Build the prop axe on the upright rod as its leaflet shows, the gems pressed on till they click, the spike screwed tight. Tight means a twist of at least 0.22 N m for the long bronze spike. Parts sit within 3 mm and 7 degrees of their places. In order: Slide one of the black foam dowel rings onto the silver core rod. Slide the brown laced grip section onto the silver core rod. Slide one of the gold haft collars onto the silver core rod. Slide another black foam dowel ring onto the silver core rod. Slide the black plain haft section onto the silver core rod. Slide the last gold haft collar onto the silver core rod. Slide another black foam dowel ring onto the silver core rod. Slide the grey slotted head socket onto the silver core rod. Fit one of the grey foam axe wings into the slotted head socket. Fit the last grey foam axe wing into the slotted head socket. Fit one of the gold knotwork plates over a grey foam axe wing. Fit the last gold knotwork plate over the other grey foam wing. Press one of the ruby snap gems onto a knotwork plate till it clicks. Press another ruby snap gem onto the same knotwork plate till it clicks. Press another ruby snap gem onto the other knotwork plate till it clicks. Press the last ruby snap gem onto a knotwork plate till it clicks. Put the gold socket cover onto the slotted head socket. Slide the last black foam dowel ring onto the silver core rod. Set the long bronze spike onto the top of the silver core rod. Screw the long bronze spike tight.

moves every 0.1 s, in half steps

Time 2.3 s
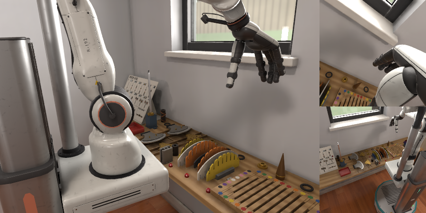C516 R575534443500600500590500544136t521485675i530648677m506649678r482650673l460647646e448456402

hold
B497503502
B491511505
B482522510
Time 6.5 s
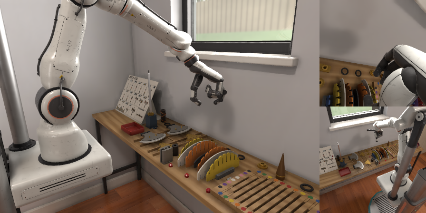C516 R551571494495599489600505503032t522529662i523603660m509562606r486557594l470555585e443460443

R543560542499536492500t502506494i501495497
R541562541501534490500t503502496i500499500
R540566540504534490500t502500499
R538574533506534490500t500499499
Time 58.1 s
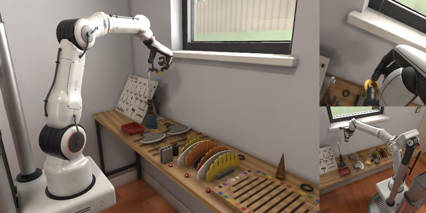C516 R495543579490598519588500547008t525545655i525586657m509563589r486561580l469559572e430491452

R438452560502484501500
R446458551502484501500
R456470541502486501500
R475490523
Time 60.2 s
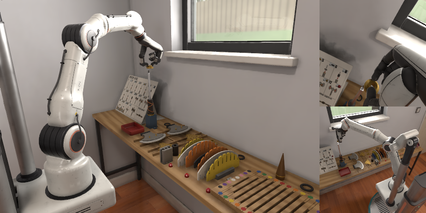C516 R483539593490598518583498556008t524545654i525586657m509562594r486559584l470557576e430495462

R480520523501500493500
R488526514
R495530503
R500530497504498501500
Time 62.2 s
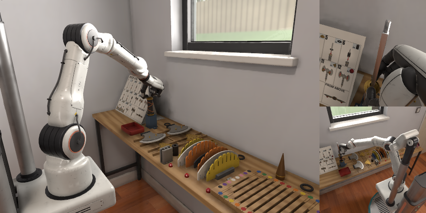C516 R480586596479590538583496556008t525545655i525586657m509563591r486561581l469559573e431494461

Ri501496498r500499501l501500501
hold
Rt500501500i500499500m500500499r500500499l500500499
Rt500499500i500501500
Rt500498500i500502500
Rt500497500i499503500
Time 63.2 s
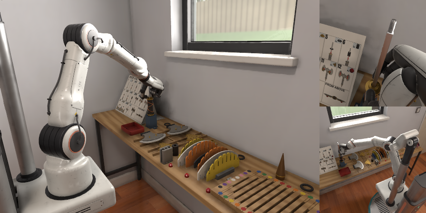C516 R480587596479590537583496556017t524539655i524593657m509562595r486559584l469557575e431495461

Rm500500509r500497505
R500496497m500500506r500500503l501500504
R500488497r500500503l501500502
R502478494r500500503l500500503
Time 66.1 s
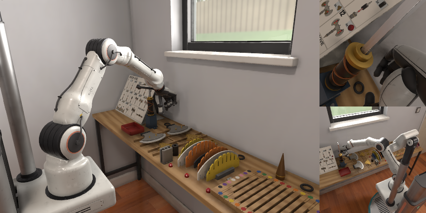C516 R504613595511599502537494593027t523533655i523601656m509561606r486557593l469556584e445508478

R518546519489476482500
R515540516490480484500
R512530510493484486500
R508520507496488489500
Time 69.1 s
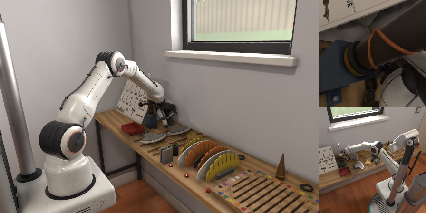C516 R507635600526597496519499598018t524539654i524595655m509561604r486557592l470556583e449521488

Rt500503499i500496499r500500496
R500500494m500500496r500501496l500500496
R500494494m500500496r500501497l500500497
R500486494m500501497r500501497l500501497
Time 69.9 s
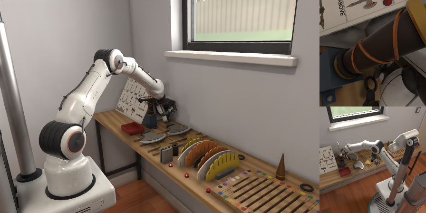C516 R507628600525597495519500598018t524539654i524595656m509563593r486559583l470558575e448518486

R500490497t500502499i500498499m500501499r499501499l500500499
Rt500502499m500500501l500499501
Rr500500501
Rm500499501r500500501
R498496496
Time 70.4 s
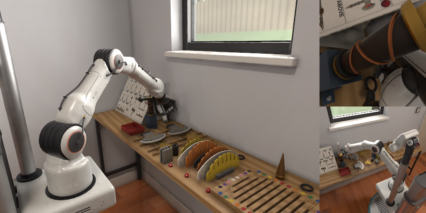C516 R507627600525597495519500598019t524539654i524595656m509563594r486559583l469558576e448518486

R499494489500498500500
R500490479498496499500
R501482459497494497500
R497476439497490497500
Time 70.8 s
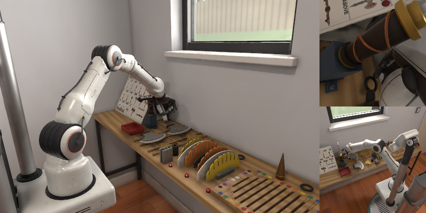C516 R507625593527596495515501599018t524539654i524595656m509562594r486559584l469558576e447514483

R494468421495488496500t500503499i500497499m500500501l501500501
R491464410494486495500t500504499m500501500l501500500
R478460407494484495500i500496499m500501498r500501498l500501499
R458460411493482496500t501505499i501495499m500501497r500501497l500501498
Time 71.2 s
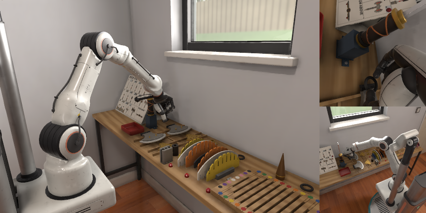C516 R504617574532595496504503600019t524539654i524595656m509563593r486560583l469558575e442502469

R434464430493484496500m500501497r500501497l500501497
R414470452491486498500t500506498i501494498m500501497r500501498
R404480480491490498500r500501498
R398486505494494500500
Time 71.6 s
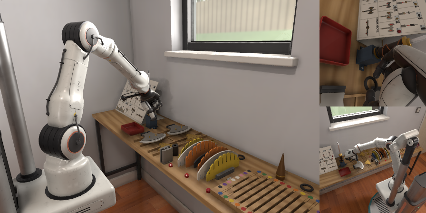C516 R485611567536593496495507600019t524539655i524594656m509564590r486561580l469559573e432493457

R398494523496496502500
R401500536
R404506547500500503500
R410510552502502504500
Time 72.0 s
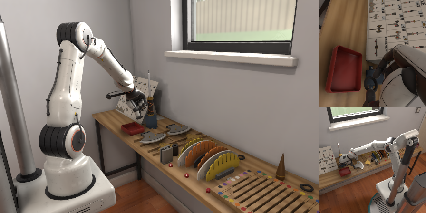C516 R464612576535594495494508600019t524539655i524594656m509564590r486561580l469559573e426493460

R413516557502504504500
R418518561505506504500
R423524568506508505500
R433528572508508507500
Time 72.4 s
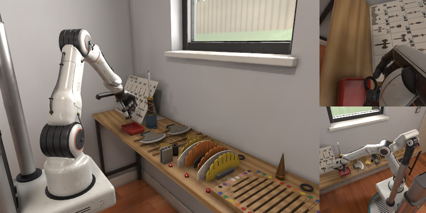C516 R446617591532595495499506600019t524539655i524594656m509564590r486561580l469559573e422498471

R443534575508510507500
R450538576509514508500
R464542566509512508500
R477542551509510505500
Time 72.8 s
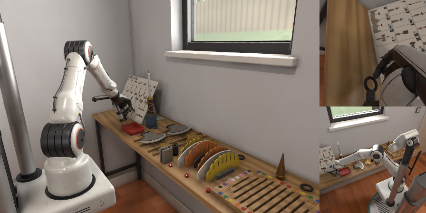C516 R436627606526596496509502600019t524539655i524594656m509564590r486561580l469559573e419509485

R489540528
R498534509504500501500
R503524500
R503516497t501505498i501496498
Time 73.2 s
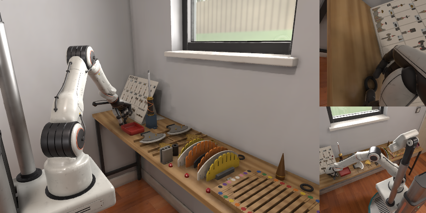C516 R435633609526597497510500599019t524539655i524594656m509564590r486561580l469559573e418514490

Rt500503499i500497499m500499501r500500501l501500501
R500502497m500499503r500499502l501499502
Rt501504499r500499502
Ri501496499
Ri501497499
Rt500501500i500499500m500500499
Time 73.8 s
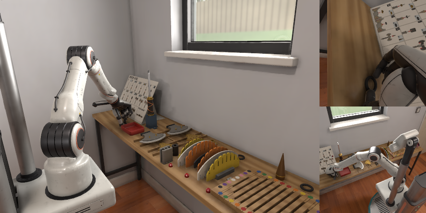C516 R435634609526597498510499599019t524539655i524594656m509563592r486560582l469558574e418514490

Rt500499500i500501500
Rt500498500i500502500
Rt500497500i500503500
Rt499497500i499503500
Rt499495500i499505500m500499502r500500501l500500501
Rt500494501i499506501m500499507r500499503l501498505
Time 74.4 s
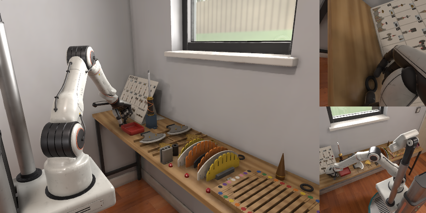C516 R435634609526597498510500599025t523534654i524599655m509562593r486559583l469558575e418514490

Ri499505501m500499510l501498505
Ri499504501m500500509r500496505l500500505
R501498498t500498500m500500506r500497505l500501504
R503490497r500498504l500500502
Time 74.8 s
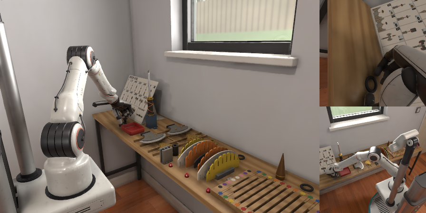C516 R435634609526597498510500600030t523531655i523603656m509562604r486556589l469557582e418514490

R505478497r500500503l500500502
R507460498t500501500i500499500m500500501l500499502
R508448497t500502500i500498500r500501502
R507454498i500498500r500501502l501499501
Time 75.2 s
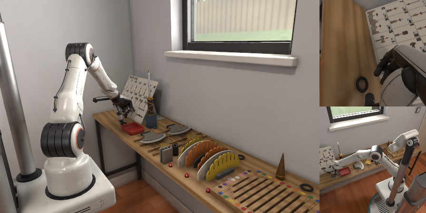C516 R437626609526597498510499599029t523532655i523602656m509562605r486556592l469556584e419511487

R504470498
R501486498
hold
hold
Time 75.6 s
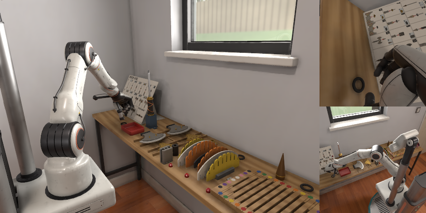C516 R437623609526597498510500599028t523532655i523601656m509562605r486556593l470555584e419510486

R501498498500500503500
R501498498500502506500
R503498497501502514500
R504498495501502520500
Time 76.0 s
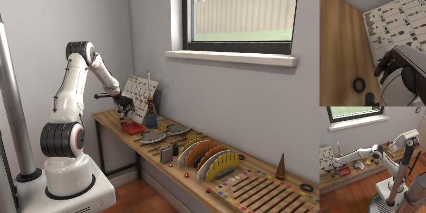C516 R437624609519598498511500599028t523532655i523601656m509562605r486556593l470555584e420510486

R508498497502504525500
R507498498504504530500
R508498497505504531500
R507498495505506531500
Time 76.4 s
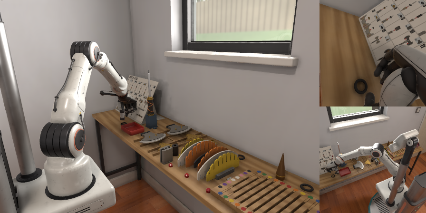C516 R437624609498600500514500599028t523532655i523601656m509562605r486556593l470555584e425509485

R508498497505506531500
R508500497504504532500
R507500495505504531500
R505500497506504526500
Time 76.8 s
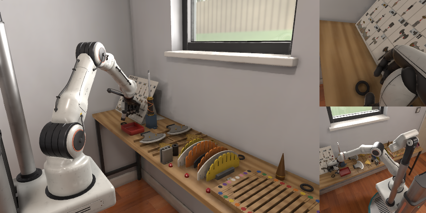C516 R438624608478598503517501599028t523532655i523601656m509562605r486556593l470555584e431510485

R505500497504504522500
R503500497504502517500
hold
R500498497
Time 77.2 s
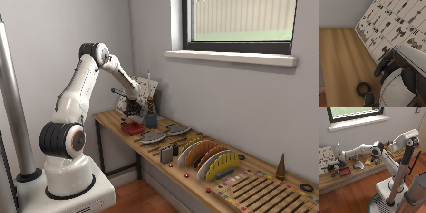C516 R438624609467594507519500598028t523532655i523601656m509562605r486556593l470555584e434511486

R501498496502502501500
hold
R500498497500500500500
hold
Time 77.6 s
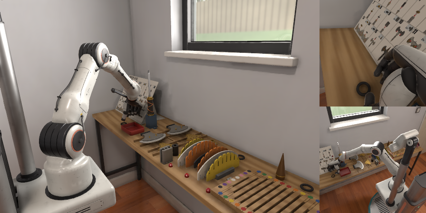C516 R438624608467594507519500598028t523532655i523601656m509562605r486556593l470555584e434511485

hold
R496502499
R489510501
R479522503
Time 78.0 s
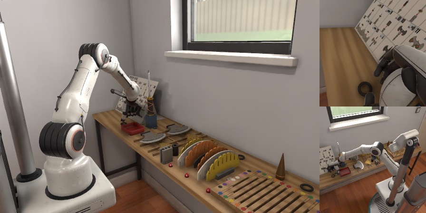C516 R436626609467594507519500598028t523532655i523601656m509562605r486556593l470555584e433512486

R473532503
R479534500
R490528499
R497520497
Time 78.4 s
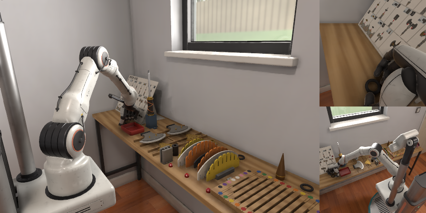C516 R433634609467594507519500598028t523532655i523601656m509562605r486556593l470555584e432515489

R500514497
R501506498
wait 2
Rt500505500i500497500
Rt501507500i501495500
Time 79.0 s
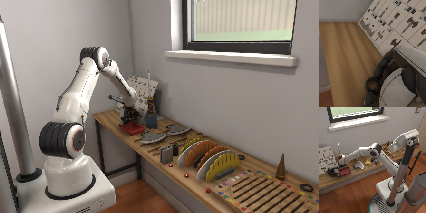C516 R433635610467594507519500598027t524533654i523600656m509562605r486556593l470555584e432515490

hold
Ri500496500
Rt500502501i500496501
Rt499498500i500499500
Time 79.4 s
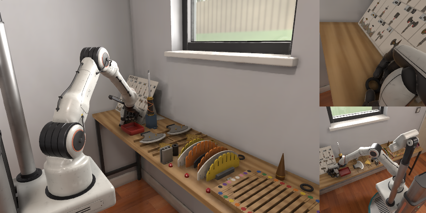C516 R433635610467594507519499598019t525538655i524595656m509562605r486556593l470555584e433516490

Rt499500499i500498499m500500498r499501499l500500499
R498502496t499501499m500500495r500501496l501501496
Rt500503499i500497499r500500496
Rt500503500m500500495r500500496l501501496
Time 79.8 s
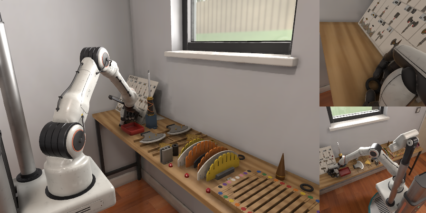C516 R433635610467594507519499598019t524538654i524595656m509562601r486557590l470556581e432516490

Rm500500496r500501497l500501497
R500494497m500500496r500501497l500501497
R500484497r499501498
R500472497t500503499i500496499r499501498
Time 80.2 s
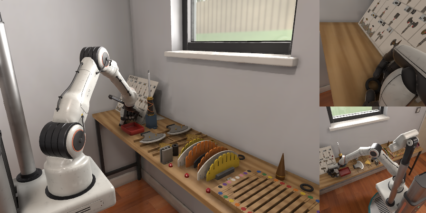C516 R433634609467594507519500598018t524538654i524594656m509562596r486558586l470558577e432515489

R498462499t500504499m500501498r500502498l500500498
R498468499t500502500i500498500r500502498
R500478497t500503499r500501499
R500488497t500502499l501500500
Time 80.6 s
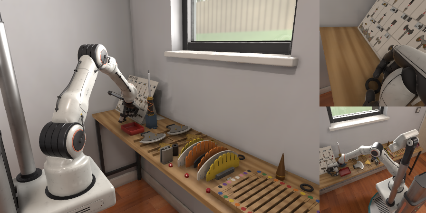C516 R433628610467594507519499598019t524539655i524594656m509563594r486560584l469558576e432512487

Rm500500501
hold
hold
R502488494500502500500
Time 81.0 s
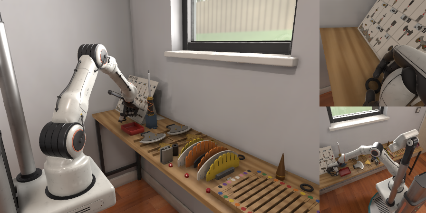C516 R433627610467594507519500598019t524539654i524594656m509563595r486560584l470558576e432512487

R505476488500506500500
R510456479500510500500
R514440472500514500500t501503499i501497499l500500501
R520420467501518498500t501504499i501496499m500500499l501500500
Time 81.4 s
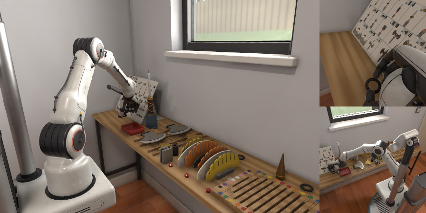C516 R435619606467594510527499596019t524539654i524594656m509563595r486560584l470558576e430506480

R523408461501522498500m500500498r500500498l500501499
R525402458500524500500t500505499i500495499m500500496r499501497l500501498
R525402458498526499500t500506498i500495498m500501496r499501497l500501498
R527400460498526499500i501494498r500501497l500501498
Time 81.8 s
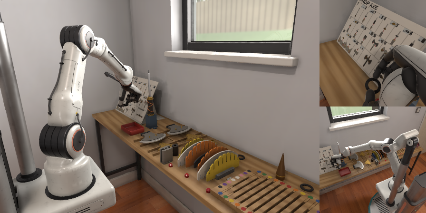C516 R441596597470594518547498588019t524539655i524594657m509564590r485560581l469559574e426496465

R527396460498526499500
R531398461498528499500m500500499
R531398464497528497500
R533400468497528497500
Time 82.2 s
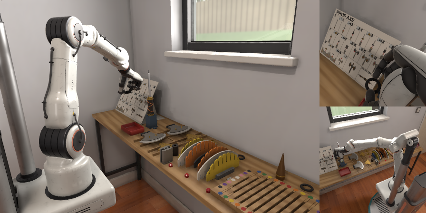C516 R447574590475594524564497577019t524539655i524594657m509564589r486561580l469559573e422489450

R536400470498530499500
R542402473498532499500
R548404478498532499500
R557408486498534499500
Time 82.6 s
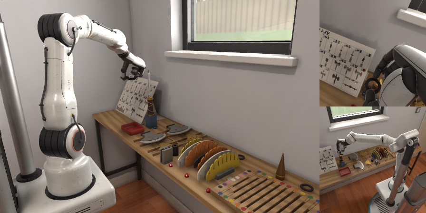C516 R458553585481593531581497558019t524539655i524594657m509564589r486561580l469559573e420487442

R568416495497534500500
R579434507497532500500
R586450516497530500500
R580470521497522500500
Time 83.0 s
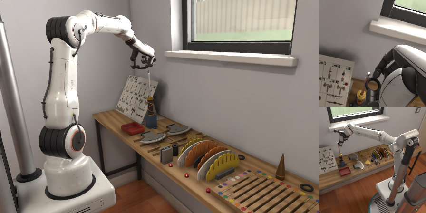C516 R475539587487594533592499538019t524539655i524594657m509564589r486561580l469559573e423489448

R567488521497516500500
R541506514
R515514505
R501508498501502498500
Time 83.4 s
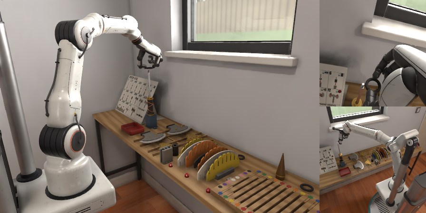C516 R482541590488594532594500533019t524539655i524594657m509564589r486561580l469559573e427492456

Ri501495498
Rt500503499i500497498
Rm500499502r500500502l501499501
R498500499t501503499i500497499m500499504r500499503l501499502
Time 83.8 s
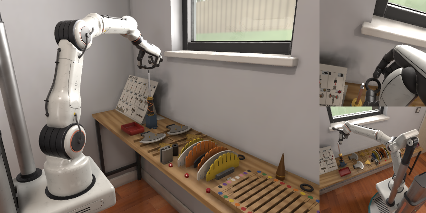C516 R482541590489594532595500533019t524538655i524594656m509563591r486560581l469559573e427492456

R496500505l501499503
R494502513m500500503r500499502
R490506523501500498500
R488510529
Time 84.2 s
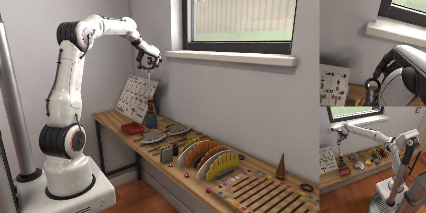C516 R481543594489594533594499533019t525538655i524594656m509563594r486559584l469558576e427493458

R493518518
R497526503
R500530497
R500530497504500501500t500503499
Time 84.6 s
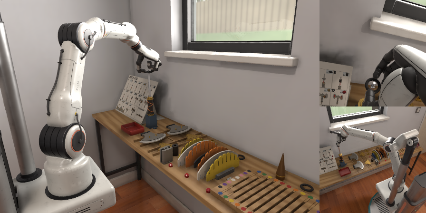C516 R480549596489594533594499533019t525538655i524594656m509563594r486559584l469558576e427494460

R501540496513500503500
R501548493517500504500l501499501
R500562494515500505500
R500574494510500504500t500504499l501500500
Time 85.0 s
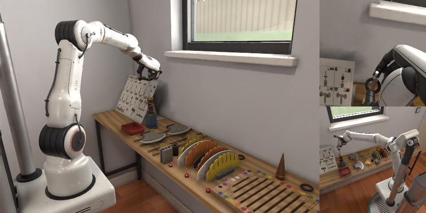C516 R480561596487590542594499533019t525538655i524594656m509563594r486559584l470557576e427492456

R500584497i501496499m500500498r499501498l500501498
R500584497t500505498i501495498m500501497r499501497
R500574497m500501496l500501498
R500560497t500506498i501494498r500501498l500501498
